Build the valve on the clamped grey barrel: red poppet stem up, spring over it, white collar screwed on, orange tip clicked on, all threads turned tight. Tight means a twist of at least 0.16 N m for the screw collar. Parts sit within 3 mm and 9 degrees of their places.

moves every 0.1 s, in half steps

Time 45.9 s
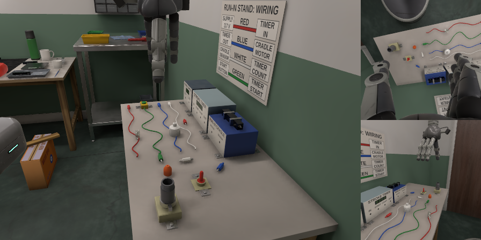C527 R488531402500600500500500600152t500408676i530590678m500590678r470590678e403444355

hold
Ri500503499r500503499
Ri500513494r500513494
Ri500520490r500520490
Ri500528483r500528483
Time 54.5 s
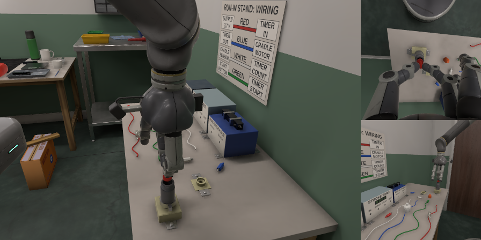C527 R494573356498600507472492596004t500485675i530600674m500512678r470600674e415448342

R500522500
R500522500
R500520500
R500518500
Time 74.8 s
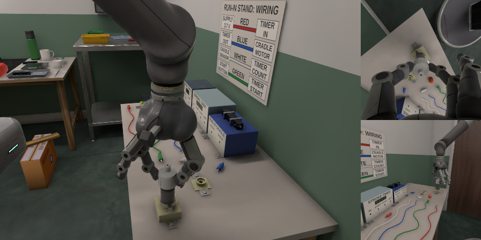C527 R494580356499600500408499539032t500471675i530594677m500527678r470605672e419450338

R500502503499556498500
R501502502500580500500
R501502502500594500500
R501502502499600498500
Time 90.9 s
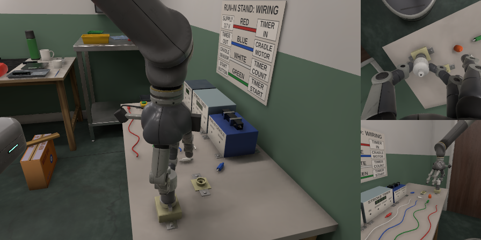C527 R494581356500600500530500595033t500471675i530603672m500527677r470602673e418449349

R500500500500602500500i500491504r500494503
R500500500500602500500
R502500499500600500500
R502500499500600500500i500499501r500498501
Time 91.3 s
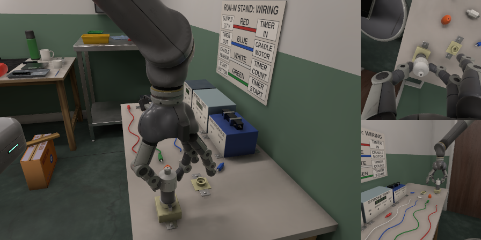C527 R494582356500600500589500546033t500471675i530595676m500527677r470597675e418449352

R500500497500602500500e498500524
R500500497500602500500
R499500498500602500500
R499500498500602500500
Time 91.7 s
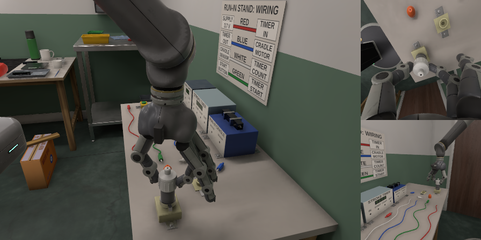C527 R494582357500600500595500469033t500471675i530595676m500527677r470596676e418449357

R499500498500602500500
R499500498498602501500
R499500498498602501500
R499500498500604500500
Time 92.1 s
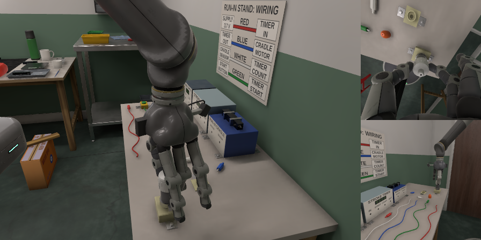C527 R494582357499600500544500410033t500471675i530595676m500527677r470596676e418450362

R499500498500606500500
R499500498500608500500
R499500498500608500500
R499500498500606500500
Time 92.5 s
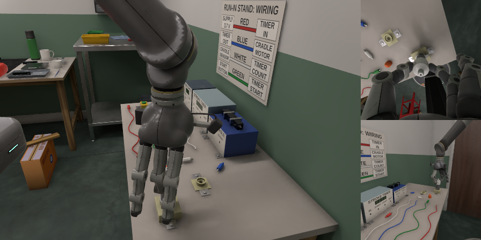C527 R494582356500600501463501407033t500471675i530595676m500527677r470596676e418451367

R497500500500606500500
R497500500500606500500
R497500500500606500500
R497500500500608500500e500514546
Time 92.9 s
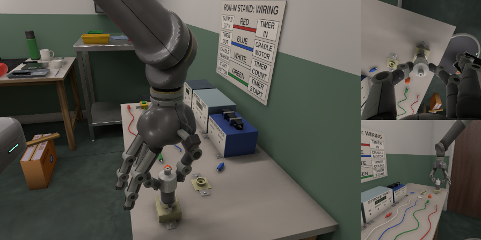C527 R494582356501600501406501465033t500471675i530595676m500527677r470596676e417452373

R498500501498604501500
R498500501498586501500
R500500500500566500500
R500500500500548500500
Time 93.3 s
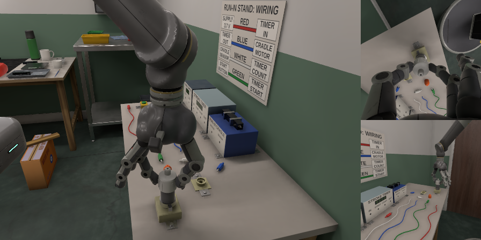C527 R494582356500600500403500525033t500471675i530595676m500527677r470596676e418456383

R500500500500536500500e499514528
R500500500500532500500e501520537
R500500500500526500500e502520539
R500500500500518500500
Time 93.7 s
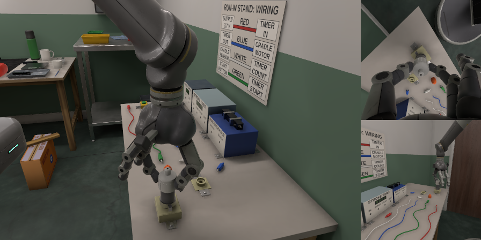C527 R494582356500600500411500545033t500471675i530595676m500527677r470596676e418459390

R500500500500512500500e500512520
R500500500500510500500
R500500500500510500500e501510517
R500500500500498500500e500498497
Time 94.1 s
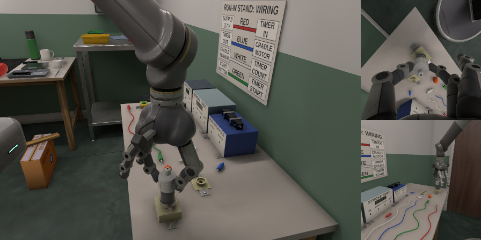C527 R494582356500600500413500549033t500471675i530595676m500527677r470596676e418462393

Re500494490
hold
hold
hold
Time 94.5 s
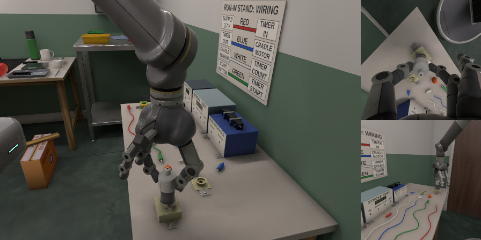C527 R494582356500600500411500546033t500471675i530595676m500527677r470596676e418461392

R500500500500512500500e502512519
R500500500500522500500e504526538
R501500502500526500500e504532545
R501500502503524500500e506532541
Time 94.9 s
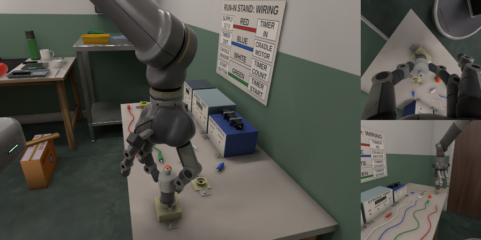C527 R494582356500600500419500558033t500471675i530595676m500527677r470596676e418465398

R502500503503516500500
R504500505500508500500
hold
hold
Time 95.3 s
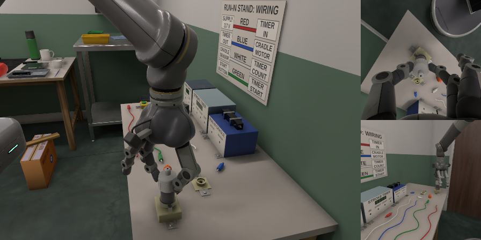C527 R494582356500600500421500561032t500471675i530595676m500527677r470596676e419468401

R500500500500500500500
hold
R501500502
hold
R500500500500500500500
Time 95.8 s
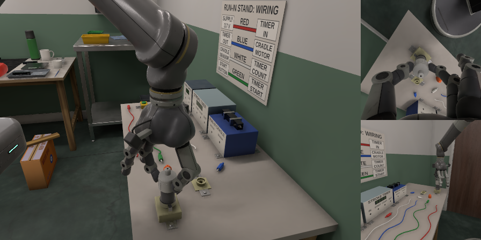C527 R494582356500600500420500560032t500471675i530595676m500527677r470596676e419467401

hold
hold
hold
R502500503502506499500t500513496m500480494r500499500e500508510
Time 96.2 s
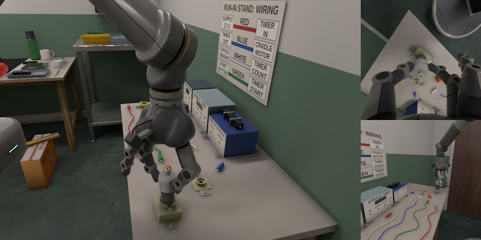C527 R494582356500600500420500560032t500471675i530595676m500527677r470596676e419467401

R504500505502510499500t500504499m500494499r500499500e502514516
R505500506t500499500m500501500r500501500
Rt500498500m500502500r500501500
Rt500497500m500502500
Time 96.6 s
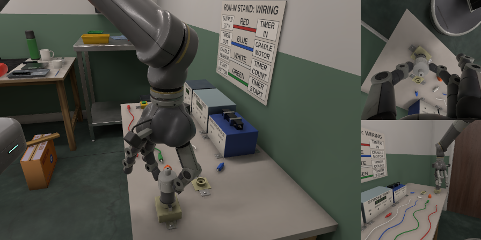C527 R494582356500600500422500563037t500469676i530595676m500530678r470596676e419469403

Rt500495500i500502499m500503500r500501499
Rt500491500i500515492m500508500r500515492
Ri500520488m500507500r500517490
Rt500495500i500520487r500516490
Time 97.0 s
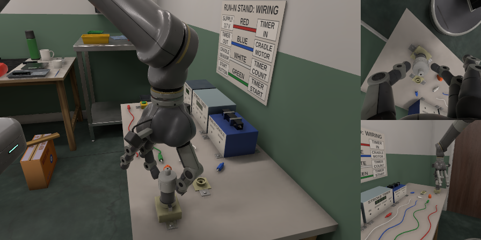C527 R494582357500600500422500563052t500461676i530610668m500537678r470610669e419469403

R499498498t500502500i500518487m500498500r500517487
R499484498500494500500t500504499i500511491m500494499r500512490e494500505
R500466500500486500500t500501500i500507494m500499500r500509493e487500510
R500450500500478500500t500503499i500502498m500495499r500503497e480486497
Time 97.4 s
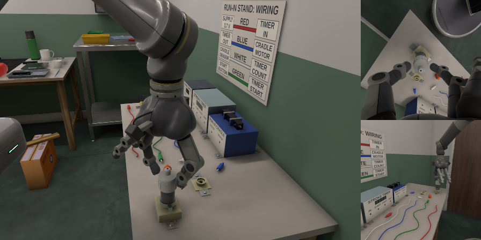C527 R494577356500600500418500557047t500463675i530624657m500534678r470623658e417469404

R500442500500470500500t500510498i500495504m500486496r500496503
R500452510500466500500t500501500i500501500m500499500r500501499
R499476528500466500500t500499501
R499504554498466501500
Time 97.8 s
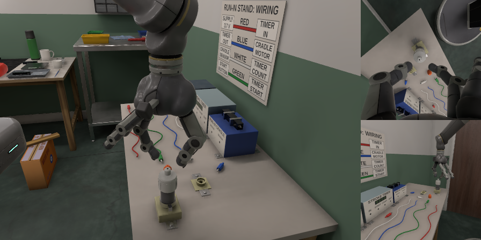C527 R494569361501600500406500534041t500466675i530624657m500531677r470624657e411463400

R498526577500466503500
R497540588500466500500
R497550591502466499500
R497558585500466500500
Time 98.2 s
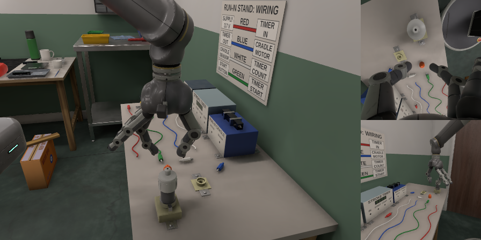C527 R493578380500600500400500508044t500465676i530625657m500532678r470624657e408465404

R498564577500466500500
R498558557502470499500
R499546531502478499500
R499528511502488499500
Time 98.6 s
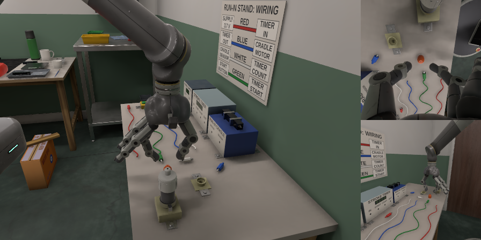C527 R493590391499600500401499487044t500465676i530625657m500532678r470624657e410470409

hold
hold
hold
R500512500t500502500m500499500
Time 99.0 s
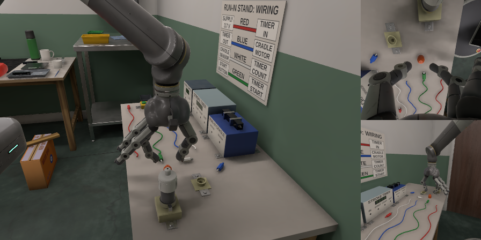C527 R493591391500600500401500487044t500465676i530625657m500532678r470624657e410470409

R497526500t500505500m500496500
R499532498500498500500
R500532500t500504500m500496500
R500530500t500505499i500498501m500494499r500499501
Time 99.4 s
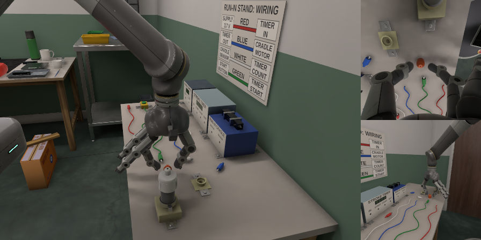C527 R492598391500600500401500486035t500470676i530625657m500528678r470624657e413473411

R500524500t500502500i500499500m500499500r500501500
R499512498t500506499i500498501m500493499r500498502
R499504498t500499501i500502499m500501501r500500499
R500500500i500501500
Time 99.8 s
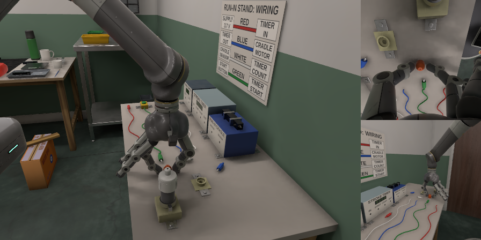C527 R492601391500600500401500486028t500473676i530625657m500524677r470621660e414474412

Ri500501499r500504496
Rt500504500m500496500r500504496
R500502500t500506500
R502502499m500495500
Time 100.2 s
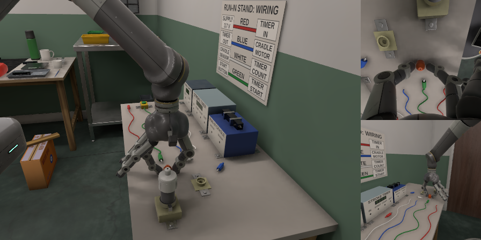C527 R492601391500600500401500486024t500475676i530624657m500522678r470620661e414475412

Rt500505500m500495500
R500500500t500505500
Rt500504498i500499501m500494498r500504496
Rt500512495i500497503m500483493r500501499
R500498500t500519492i500494505m500472487r500498502
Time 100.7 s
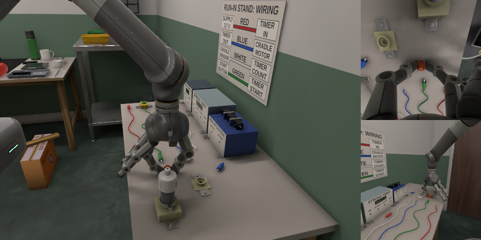C527 R493601391500600500401500486018t500478676i530623658m500520678r470618663e415475412

R500484500t500520491i500492506m500470485r500495504
R500466497t500520492i500492506m500469486r500494505
R500442493i500492506m500470486r500493505
R501422484i500492505
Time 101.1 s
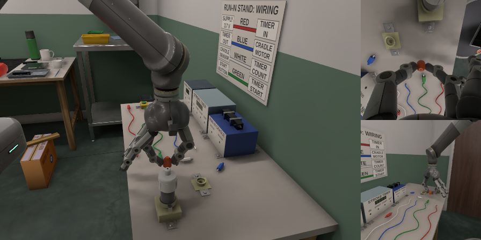C527 R493591390500600500401500486017t500479675i530613666m500519677r470610669e412471410

R502414463i500492505r500497502
R502414443i500492505
R503422425i500493504r500501499
R504436414i500493504
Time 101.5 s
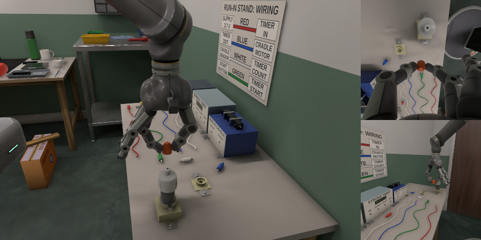C527 R493573376501600501401501486017t500479675i530604671m500519677r470605672e407461400

R505452405i500493504
R504466406
R503488425i500495503
R502504450i500495502
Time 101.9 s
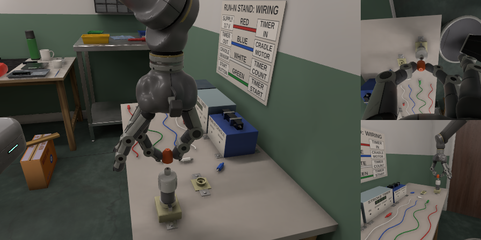C527 R494568358500600501401500486017t500479675i530597675m500519677r470603673e410457391

R500506477
hold
R500500500
hold
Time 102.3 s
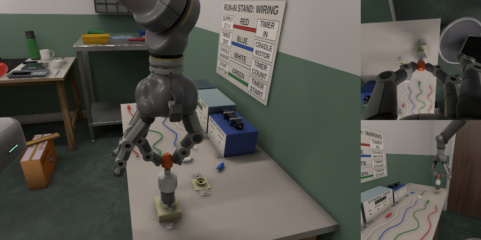C527 R494568356500600500401500486017t500479675i530594676m500519677r470603674e411457390

hold
hold
R500502500
R500508500
R500510500e504500495
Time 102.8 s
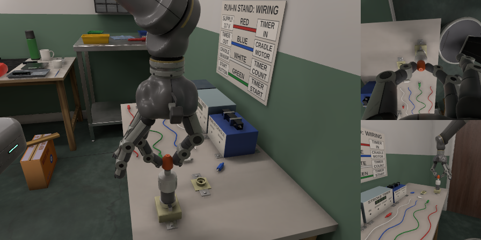C527 R494569356500600500401500486017t500479675i530594676m500519677r470603674e412457391

R500510500
R499510498
R500512500
R500512500
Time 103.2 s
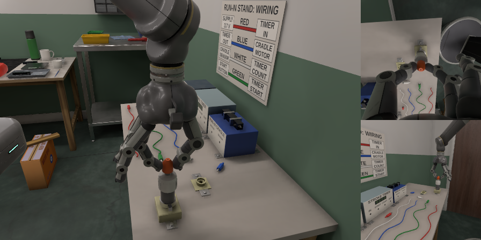C527 R494572356500600500401500486017t500479675i530594676m500519677r470603674e413458390

R500510500
R498512501
R498516501
R497518500
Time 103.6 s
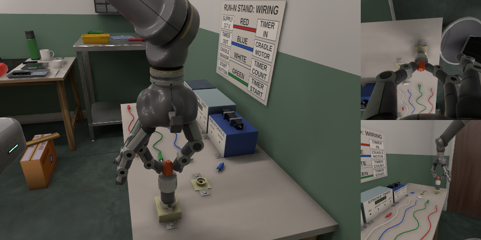C527 R494573356500600500401500486017t500479675i530594676m500519676r470603674e414458391

R497518500
R498518501
hold
hold
R499508498
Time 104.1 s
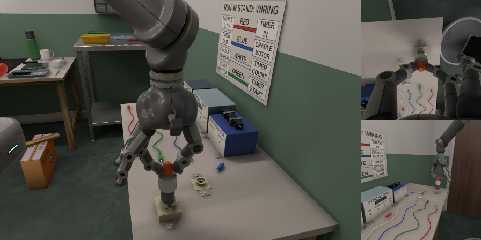C527 R494574356501600500401501486017t500479675i530594676m500519676r470603674e414459391

R499502498
R499498498
R498496501
R500496500
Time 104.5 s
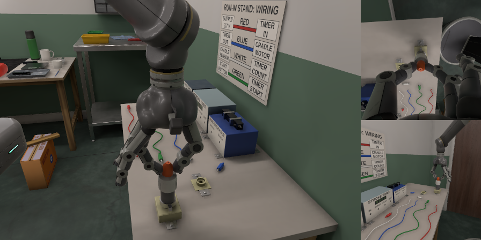C527 R494574356500600500401500486017t500479675i530594676m500519677r470603674e414459391

R500496500
hold
hold
R500500500
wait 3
R500498500t500512495m500482493r500503498
R500496500500502500500t500502499m500497499r500501500
Rt500499500m500501500
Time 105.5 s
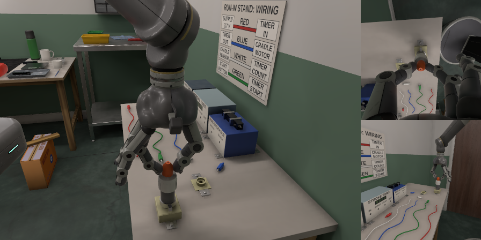C527 R494573356500600500401500487020t500478676i530594676m500521677r470603674e414459391

Rt500498500m500502500
Rt500497500m500503500r500501500
Rt500493500i500506498m500505500r500503498
Rt500490500i500518491m500509500r500512492
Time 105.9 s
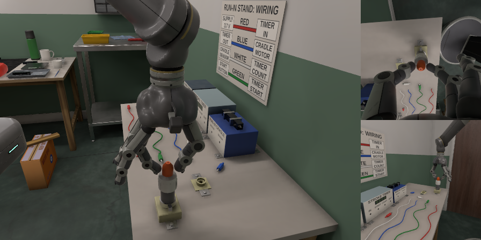C527 R494573356500600500401500487029t500473676i530598675m500525678r470604673e414458391

R500498500t500497500i500518490m500502500r500513491
R499478498t500492500i500516490m500508500r500511493
R497454500t500488500i500514489m500512500r500511491
R482440499i500511491r500509492
